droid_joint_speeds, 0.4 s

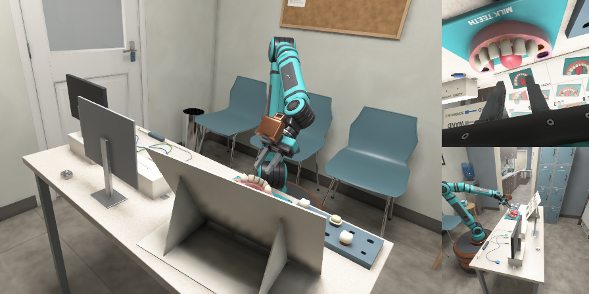R joints -28 -25 134 -50 42 72, 511 105 113, 73 -20 -65, 26 97 -1, 32. Base. Camera 1334 379 569, -80 -42 -42, -49 87 7

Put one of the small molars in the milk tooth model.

[0.18, -0.05, 0.03, 0.88, -0.53, -1.37, 0.68, 0.000, 0.000, 0.000]
